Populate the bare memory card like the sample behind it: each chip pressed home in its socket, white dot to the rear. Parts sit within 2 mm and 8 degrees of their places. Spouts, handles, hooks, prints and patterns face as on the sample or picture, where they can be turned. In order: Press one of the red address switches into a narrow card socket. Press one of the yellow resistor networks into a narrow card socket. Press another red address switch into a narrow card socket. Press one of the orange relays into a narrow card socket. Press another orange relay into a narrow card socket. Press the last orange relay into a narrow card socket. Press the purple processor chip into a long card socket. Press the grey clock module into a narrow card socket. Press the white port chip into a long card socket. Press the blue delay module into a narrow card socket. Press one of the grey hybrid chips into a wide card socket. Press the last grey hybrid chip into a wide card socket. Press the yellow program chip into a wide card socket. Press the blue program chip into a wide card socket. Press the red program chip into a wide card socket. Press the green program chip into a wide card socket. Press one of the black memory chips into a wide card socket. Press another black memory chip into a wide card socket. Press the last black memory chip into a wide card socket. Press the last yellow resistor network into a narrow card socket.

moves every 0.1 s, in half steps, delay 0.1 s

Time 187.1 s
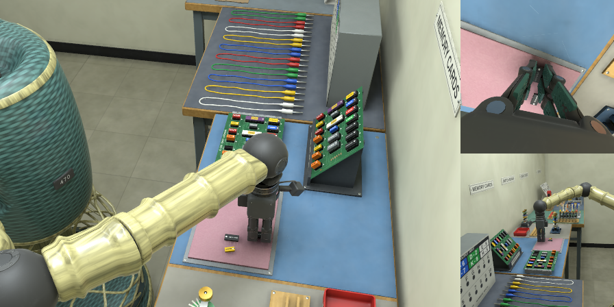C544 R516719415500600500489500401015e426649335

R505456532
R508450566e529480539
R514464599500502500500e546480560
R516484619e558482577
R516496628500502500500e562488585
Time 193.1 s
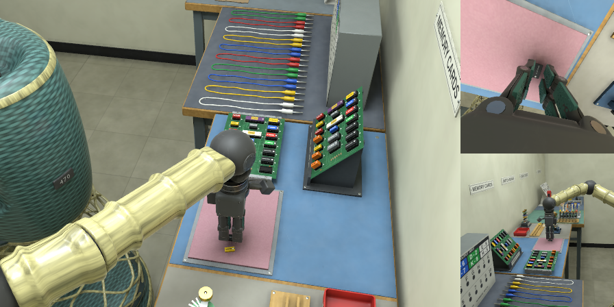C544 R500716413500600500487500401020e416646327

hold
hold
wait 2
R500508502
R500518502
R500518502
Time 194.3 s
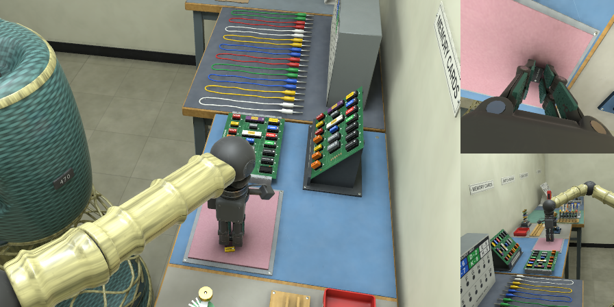C544 R500720413500600500486500401015e417648327

hold
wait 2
R500498500
R500490500
R501480504500496500500
R505464515500478500500
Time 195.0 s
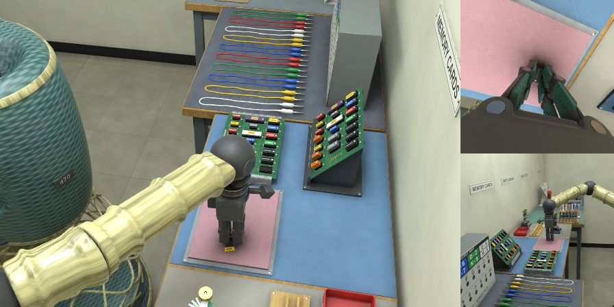C544 R500718413500600500487500401015e417647327

R513454530500454500500
R521460551500424500500e539506530
R529474569500402500500e556520541
R536488578500394500500e564524549
R534496583500392500500e565528553
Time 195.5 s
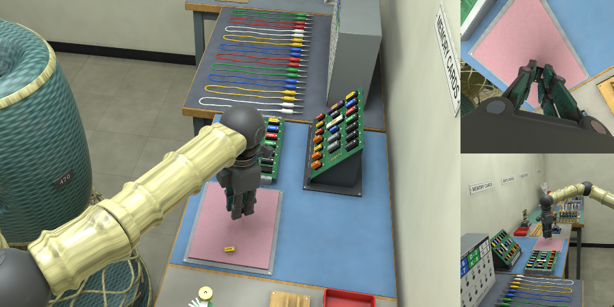C544 R506709426500600500549500413015e425647334

R532500583500392500500e563530556
R532502581500392500500e559530557
R534500581502392498500e556528557
R534500579502392500500e554528562
R530502571500394500500e547528557
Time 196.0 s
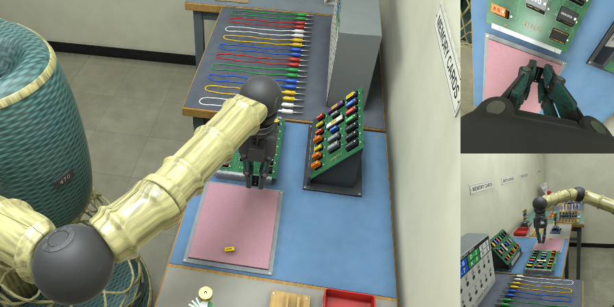C544 R515709448500600500600500498015e442655350

R526504562500396498500
R519510551502398498500
R514516538502398500500
R509520523500404500500
R505516511500412500500
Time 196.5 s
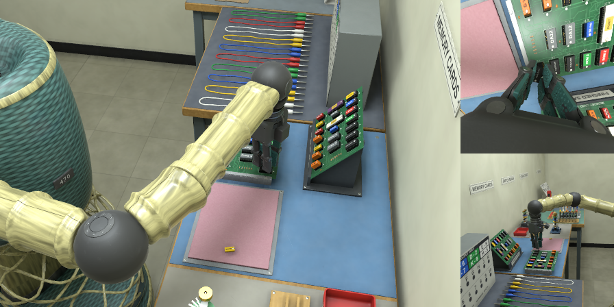C544 R521712462500600500557500582015e452663363

R501510506500436500500e507524503
R500506502500462500500
R500504500500482500500
hold
hold
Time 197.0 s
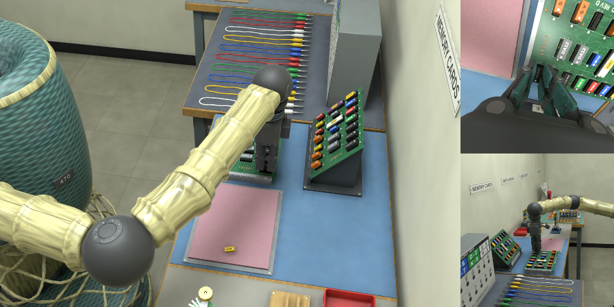C544 R521714463500600500517500599015e454667364

R500500500500500500500
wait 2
R500504500
R500508500
R500514500
R500518500
R498528502
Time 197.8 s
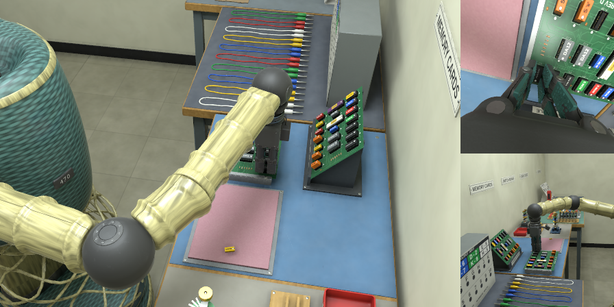C544 R521716463500600500517500599015e454669364

R498540500
R498544500
R500540500
R500518500
R500498500
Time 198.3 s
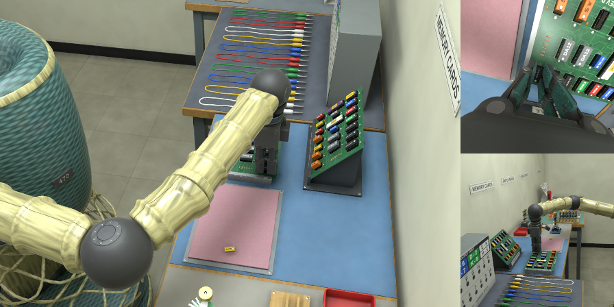C544 R521716463501600500517500599015e454669364

R498492500
hold
hold
R498492500500500500510
R498492500500500500505
hold
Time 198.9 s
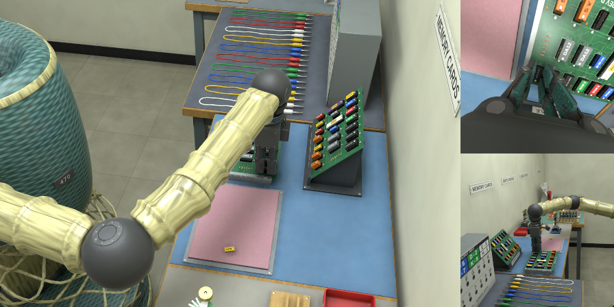C544 R521716463501600500517500599023e454668364

hold
hold
hold
R500494500
R500482500
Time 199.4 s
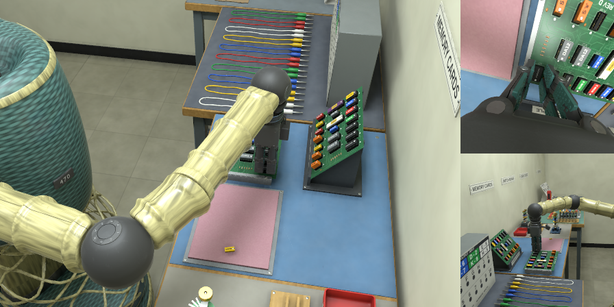C544 R521715463500600500517500599020e454668364

R494476483500498500500
R482478455500496500500
R471484422500494500496e461504433
R465492403500490500500e449512417
R461498396500488502500e442512414
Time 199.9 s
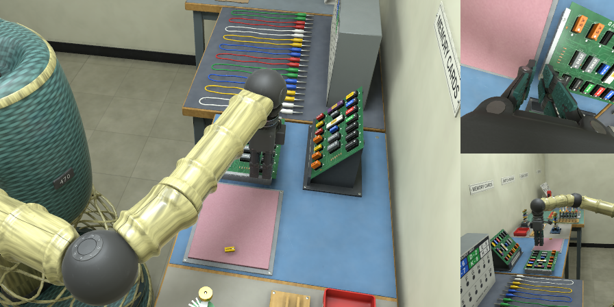C544 R516710448501600500512500599016e446667351

R458498394500488502500e436510416
R458500394500488502500e433510418
R459500396498488500500e430512421
R462502402498486500500
R466504409498486502500
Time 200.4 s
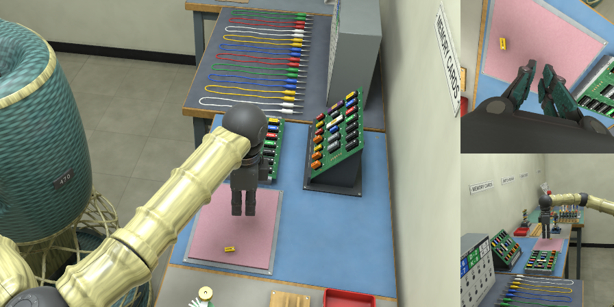C544 R504710420501600500500500600016e427670329

R471508424500488502500
R477520444500488502500
R486526462498490500500
R493524479498490500500
R496518491500492500500
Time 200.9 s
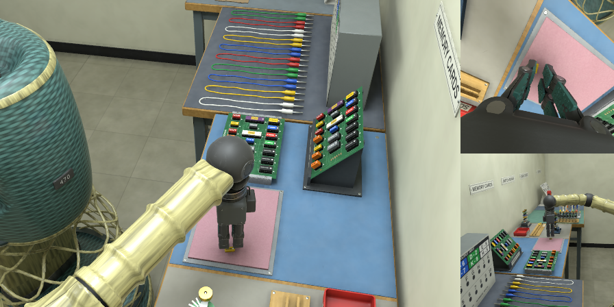C544 R499715405500600500489500599016e416673319

R500510498500496500500
hold
R500500502
hold
R500500500500498500500
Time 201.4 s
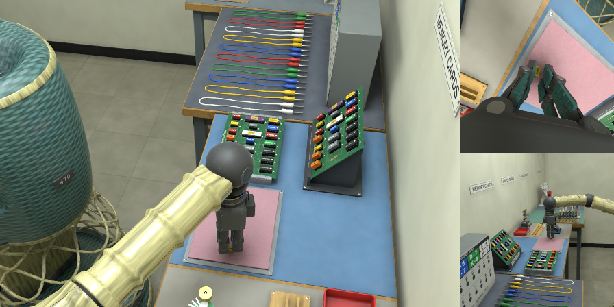C544 R499716405500600500487500599016e416674319

Re502510500
hold
hold
hold
R500508500
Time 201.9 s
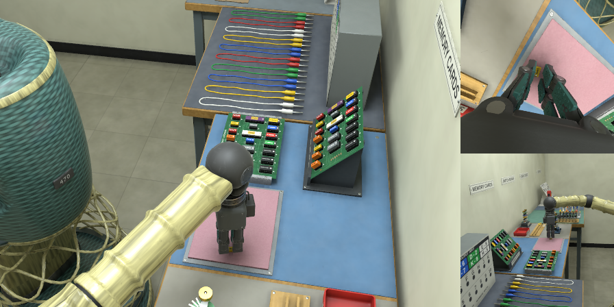C544 R499716405500600500486500599016e416676319

R500516500
R500518500
R500514500
hold
R498502502500500500484
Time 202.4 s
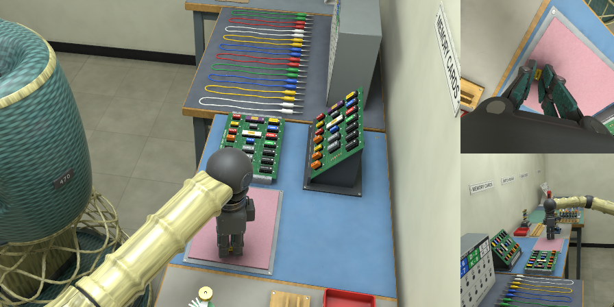C544 R499720405500600500486500599016e416677319

hold
hold
hold
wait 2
R500496500
R500486500
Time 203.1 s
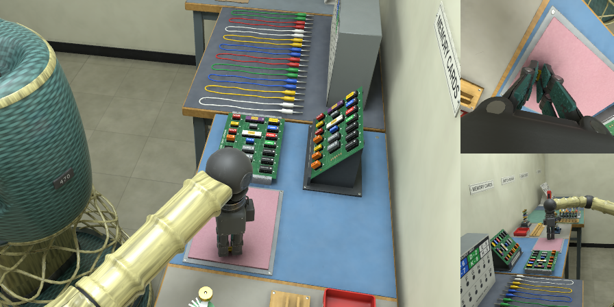C544 R499720405500600500486500599010e416677319

R501472506
R500458529500504500500
R500450555500506500500
R499462588498506500500
R500482611498508500500e567480561
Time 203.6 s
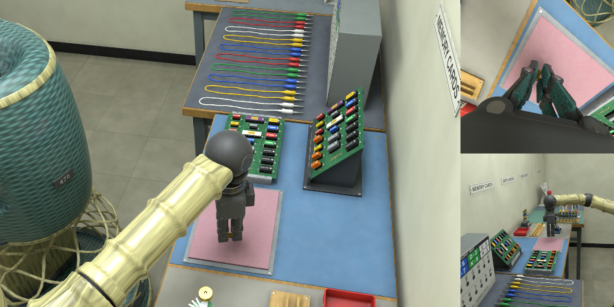C544 R499710414501600500489500599010e423669325

R500494621500510500500e567490563
R498498621502512502500e566488569
R497498619502512500500e563484572
R498500621502510500500e562486577
R497500619502510500500e559484581
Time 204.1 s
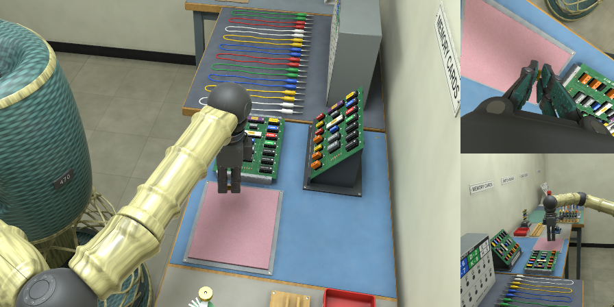C544 R498709447500600499499501600010e441665345

R499500615500510500500e555486582
R499500607500510500500e548490578
R499502597502510500500e541492573
R499508578502510498500e531496559
R499514560502510498500
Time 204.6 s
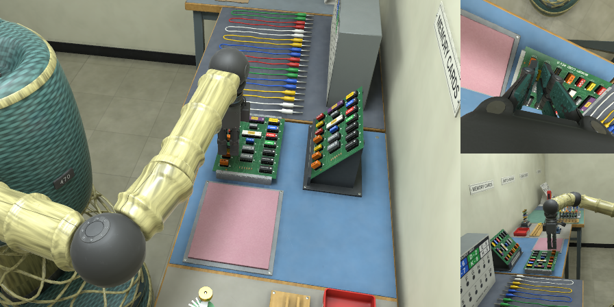C544 R498709476500600500509500600010e454662366

R500518537502510500500
R500520516500508500500
R499514506500506500500
R498506502
hold
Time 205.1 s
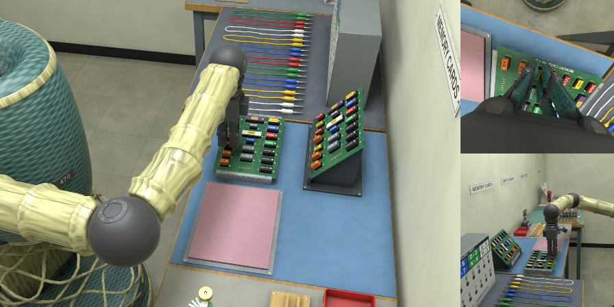C544 R498714483500600500516500599010e456663371

hold
hold
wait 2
R500504500
R500510500
R500514500
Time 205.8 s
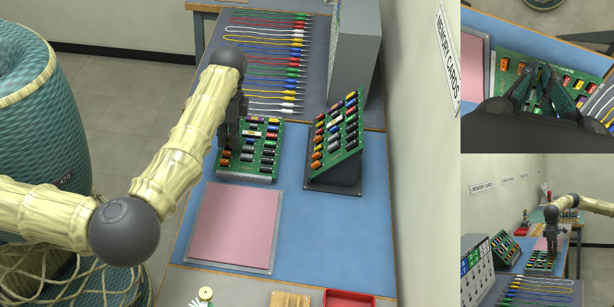C544 R498715483500600500517500599010e457664371

R500518500
R500526500
R500534500
R500536500
R500532500
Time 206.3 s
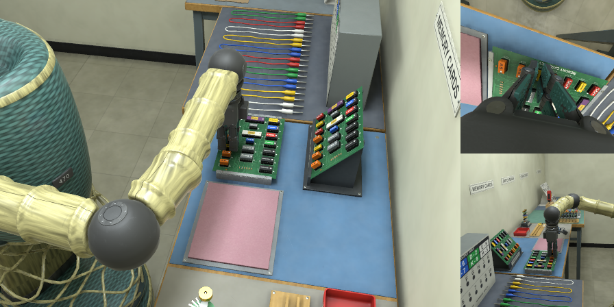C544 R498716483501600500517500599010e457664370

R500514500
R500496500
R500492500
hold
hold
R500492500500500500510
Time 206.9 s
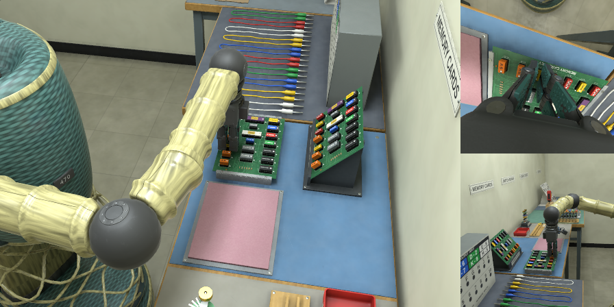C544 R498716483500600500517500599010e456664370

R500492500500500500506
hold
hold
hold
hold
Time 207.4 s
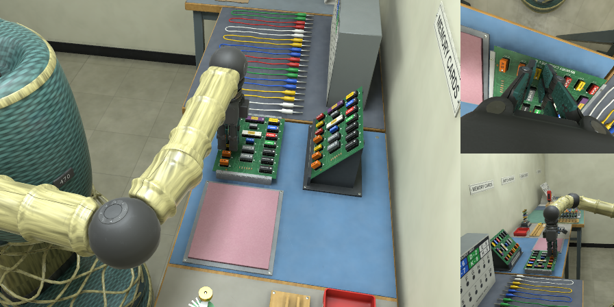C544 R498715483500600500517500599016e456664370

R500492500
R500478500
R500456500
R502434502e495472505
R509422502
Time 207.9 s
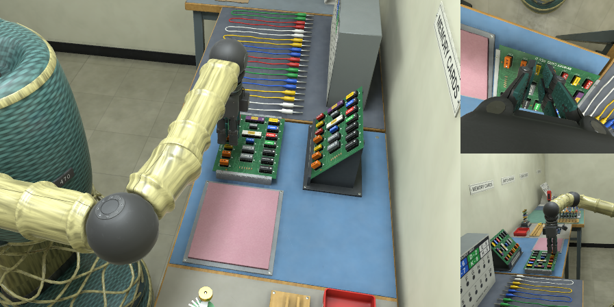C544 R498706483500600500517500599016e456659371

R515426501
R523446501500500500540
R529476502500500500540
R527494502500500500540
R517500502500500500540
